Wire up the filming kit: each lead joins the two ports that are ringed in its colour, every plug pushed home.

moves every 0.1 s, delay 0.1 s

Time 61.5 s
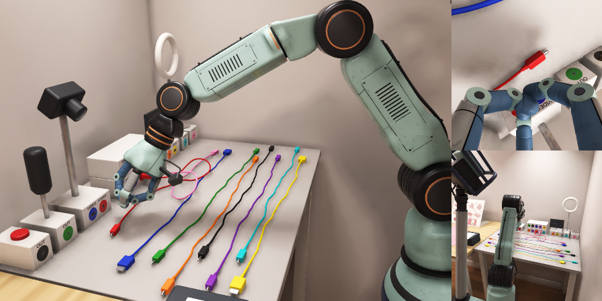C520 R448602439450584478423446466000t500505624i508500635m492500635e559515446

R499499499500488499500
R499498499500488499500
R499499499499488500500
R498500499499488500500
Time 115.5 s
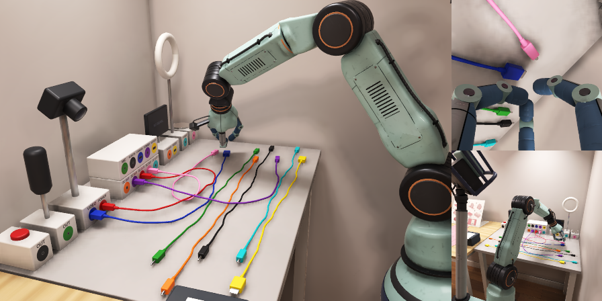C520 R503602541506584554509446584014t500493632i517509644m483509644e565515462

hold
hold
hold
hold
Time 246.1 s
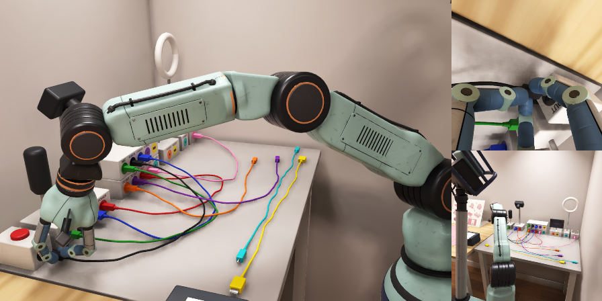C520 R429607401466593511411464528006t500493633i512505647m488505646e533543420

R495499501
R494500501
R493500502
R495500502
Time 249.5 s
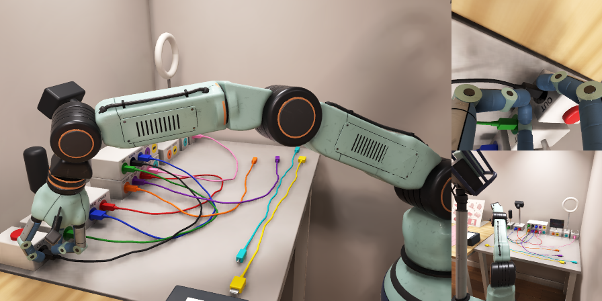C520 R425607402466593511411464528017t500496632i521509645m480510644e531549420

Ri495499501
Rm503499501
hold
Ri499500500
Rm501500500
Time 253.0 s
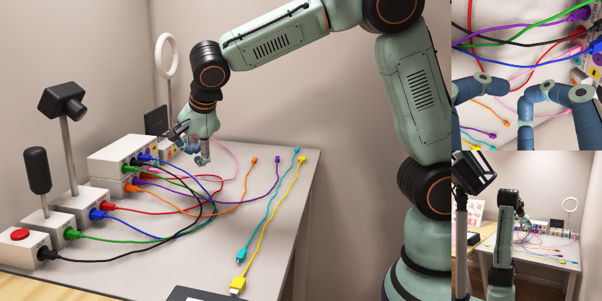C520 R486586475481589542464454581012t500471633i506502634m494502633e579504444

R532500543502515500500t500499500i494498495m506498495
R532499543503515500500t500509496i483491484m516492485
R531500542503514500500t500518490i475487471m524487472
R531500543502514500500t500520488i474488468m526488469
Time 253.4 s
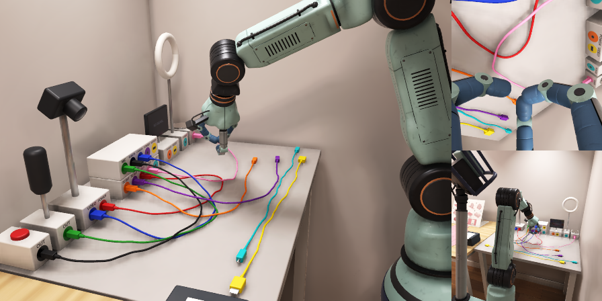C520 R500586494490587548483451585008t500476631i505498631m495498631e585502445

R531502543502514499500t500500504i501507503m500507503
R530510541503514499500t500502505m499508504
R528519539503515499500t500503504i502508503
R526528536503515500500t500506502
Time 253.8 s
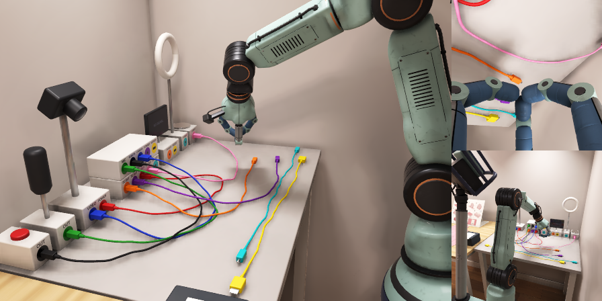C520 R513589513500586552501448586004t500483632i507500633m493500632e586502446

R522533532503514500500t500506501i499501500
R517527523502510499500t500505500
R511518515501506499500t500506500
R505509507501503500500t500506499
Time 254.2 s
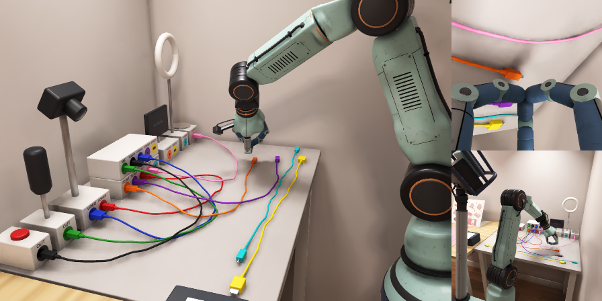C520 R522601525510584553516446583001t500489633i507503633m493502633e580505451

R501503502t500506499m501499499
R500500500500500500500t500502497i497498497m502498497
Rt500502498i496497497m503497497
Rt500502498
Rt500503498i496497503m504497503
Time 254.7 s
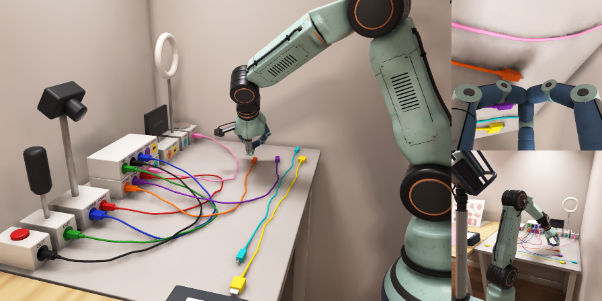C520 R523602526511584553517446582000t500492633i507503633m493503632e579505452

Ri502501506m498501506
Ri503502506m497502506
Ri505504507m495504507
Ri505504506m495503506
Ri505504506m495503506
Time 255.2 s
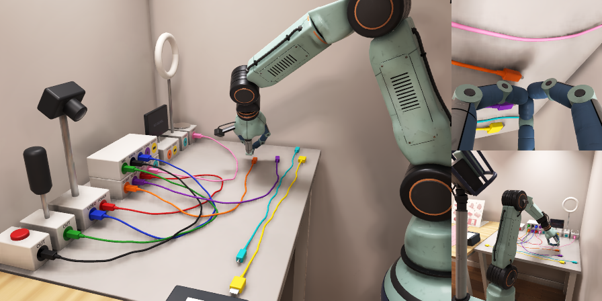C520 R523602526511584553517446582003t500493632i510505641m491505639e579505452

Rm496503505
hold
hold
hold
Ri502501500m499501500
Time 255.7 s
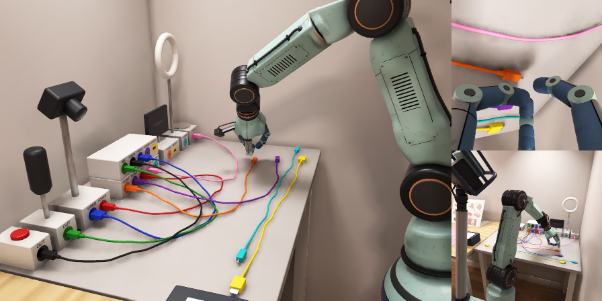C520 R523602526511584553517446582011t500495631i515509647m485508646e579505452

hold
hold
hold
hold
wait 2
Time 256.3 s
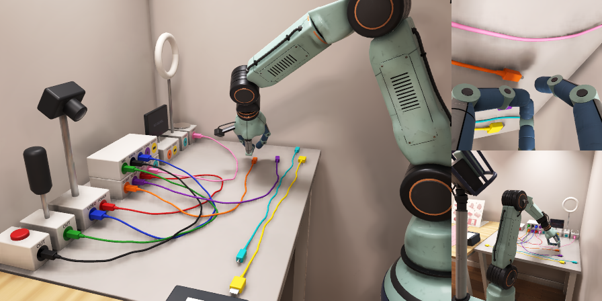C520 R523602526511584553517446582013t500495631i517510647m484509646e579505452

hold
hold
R501506496500502500500
R501512492500503500500
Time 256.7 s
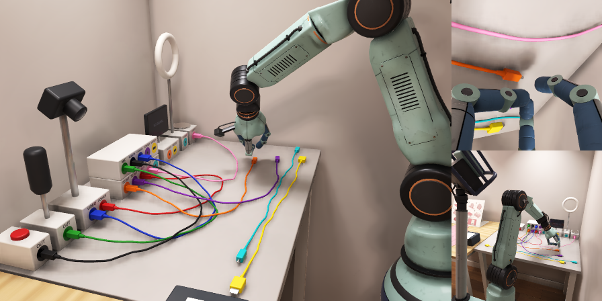C520 R523603526511584553518446582013t500495631i517510647m484509646e579505452

R501519492500503500500
R501523494500503500500
R501518498
R501509501
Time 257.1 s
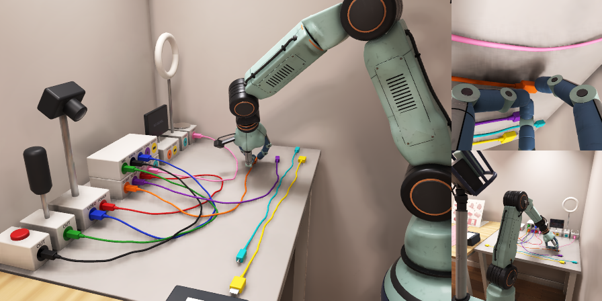C520 R524611523514584553521446581013t500495631i517510647m484509646e576507453

R501503502
hold
hold
hold
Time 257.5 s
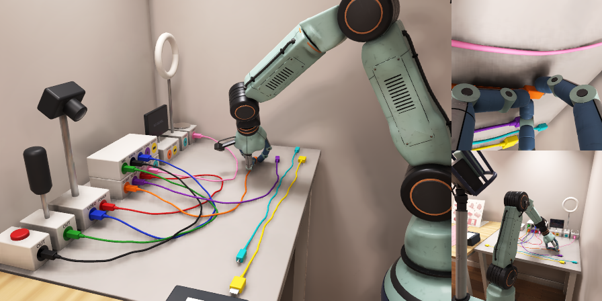C520 R524612524514584552521446581013t500495631i517510647m484509646e575508454

hold
hold
Ri492495500m509495500
Ri483490493m517490493
Ri483490492m517490492
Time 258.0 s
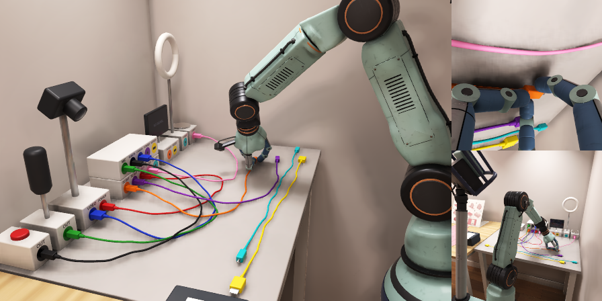C520 R524612524514584552521446581011t500495631i516509647m485509647e575508454

Ri480489487m520489487
hold
Ri480491488
hold
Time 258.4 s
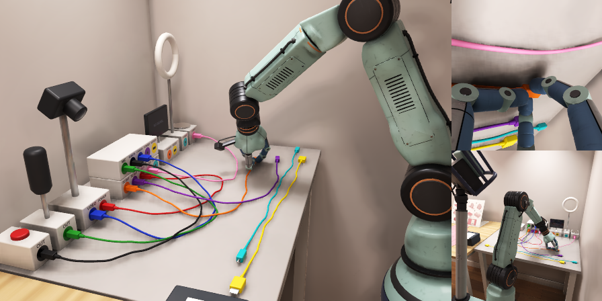C520 R524612524514584553521446581005t500493631i512505646m489505646e575507454

Rt500502499i481492488
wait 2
R500491498500499500500
R498480496500497500500
R494473496499492500500
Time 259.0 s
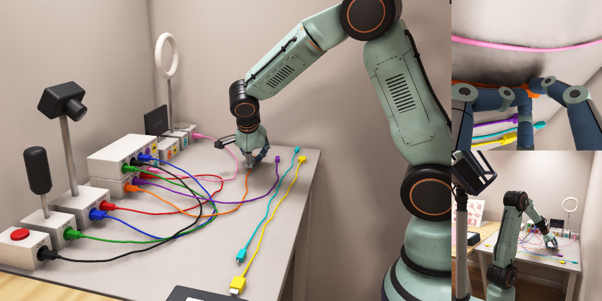C520 R524609523513584553520446581005t500493632i512504646m489504646e576507453

R489473497499487500500
R486476500499484500500
R484480502499482500500
R484482503499482500500
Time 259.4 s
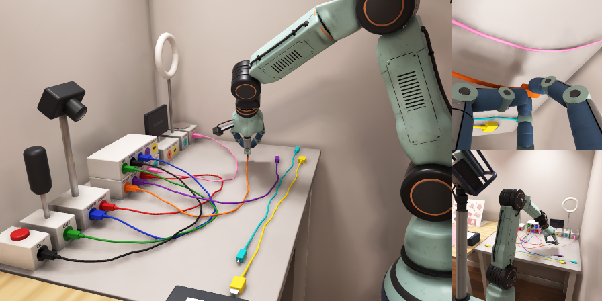C520 R519598522502585553503447585005t500493632i512504646m489504646e582504449

R484483503499482500500
R483484502500482500500
R483485502500482500500
R481489503499482500500
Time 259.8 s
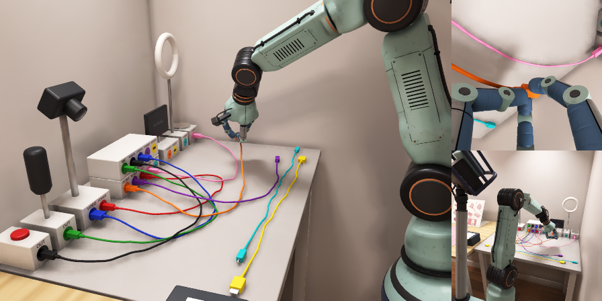C520 R511591523488585551480447583005t500493632i512504646m489504646e585503448

R479492504499482500500
R478496504499481500500
R477498504499481500500
R477499504499482500500
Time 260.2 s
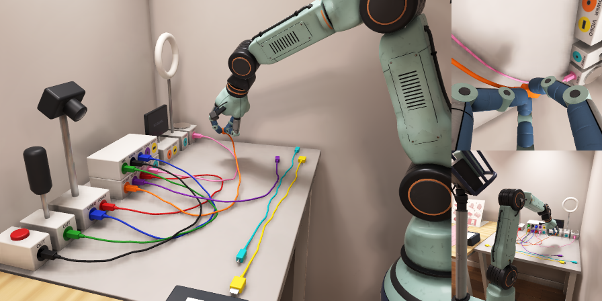C520 R502588525475586545459449575005t500493632i512504646m489504646e584503449

R477500504499482500500
R479505503499482499500
R482510503500482499500
R484515503500481500500
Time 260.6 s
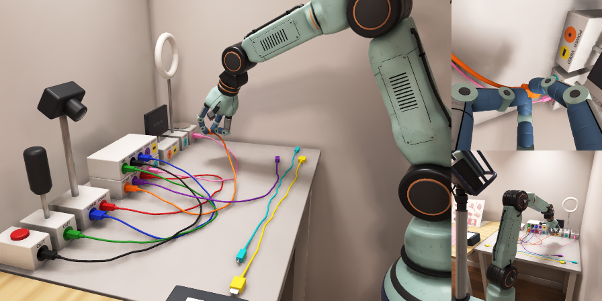C520 R492589526466587536439450562005t500493632i512504646m489504646e579506453

R485518503499481500500
R486520503499481500500
R484519503500482500500
R477519503500483499500
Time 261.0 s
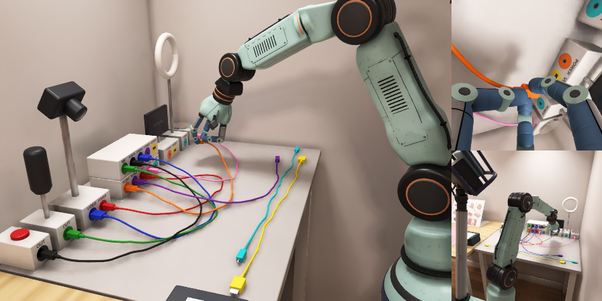C520 R485597527457587524425451544005t500493632i512504646m489504646e574509458

R471518503500484499500
R472514503500488500500
R479508502500493500500
R489503500
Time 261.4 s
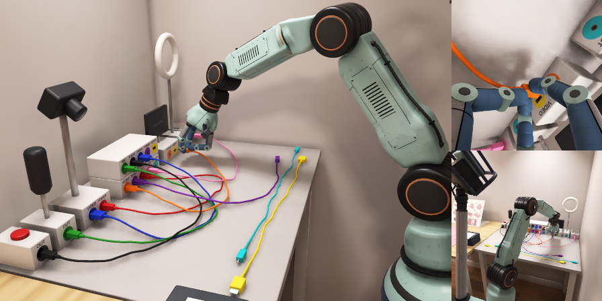C520 R473604528454588515417452528005t500493632i512504646m489504646e565516466

R496500500
hold
hold
hold
hold
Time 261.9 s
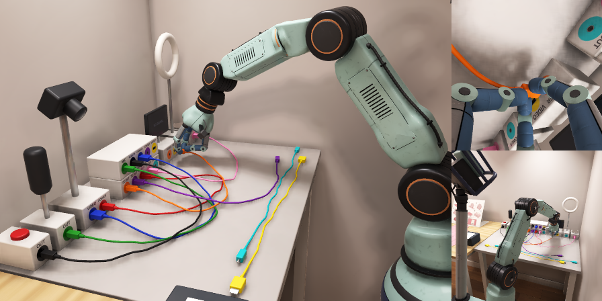C520 R472604528454588515417452527005t500493632i512504646m489504646e563518467

R499503499499500499500
R497505499499500498500
R496506499499500497500
R496504499500501497500
R496503499
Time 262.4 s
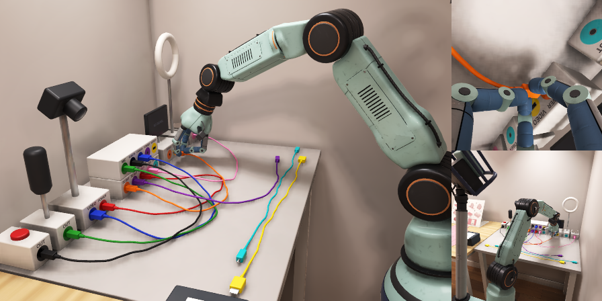C520 R471606528457589514415454527005t500493632i512504646m489504646e562519468

R496502500500500499500
R495501501
R494500502
R495500502
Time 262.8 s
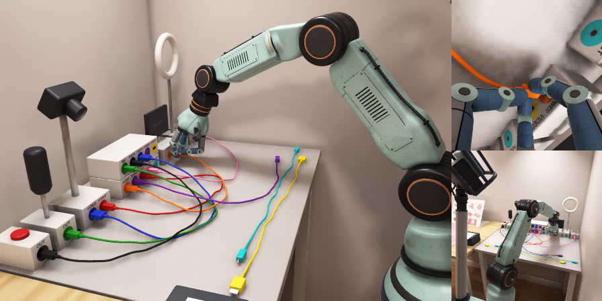C520 R469607528458590514414456528005t500493632i512504646m489504646e560521469

R495499502
R495499501
R495499501
hold
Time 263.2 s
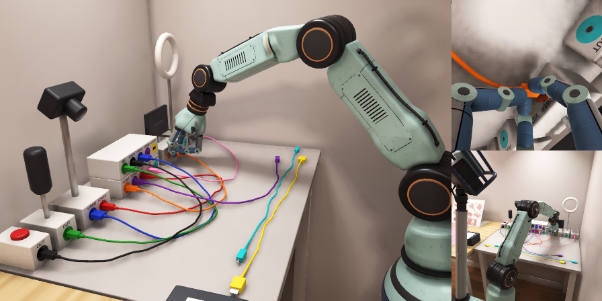C520 R467607528459590514414456527006t500492632i512503646m489503646e559522469

R497500501
R497500501
hold
hold
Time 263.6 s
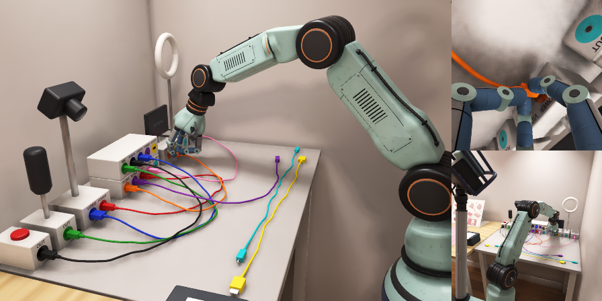C520 R467606528459590514414456528006t500491632i512503646m489502646e558522470

R495499502
R493499503
R492499503
R493499502
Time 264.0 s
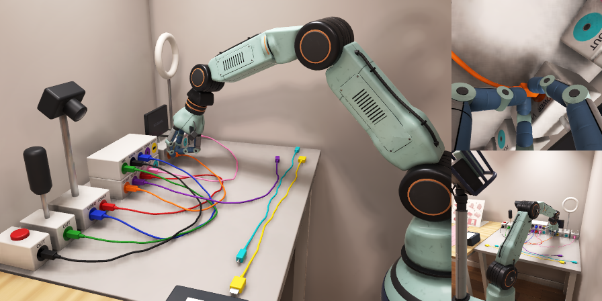C520 R466606529459590514414457528006t500491632i512503646m489502646e558523470

R495499502500500501500
hold
hold
R494499502
R492498503
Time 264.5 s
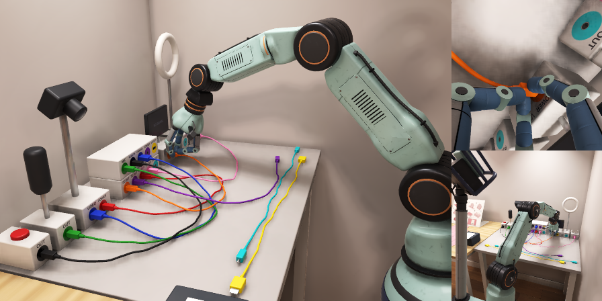C520 R465606529459590513414457528006t500490632i512502646m489501646e557524470

hold
R494499502
R496500501
R499500500
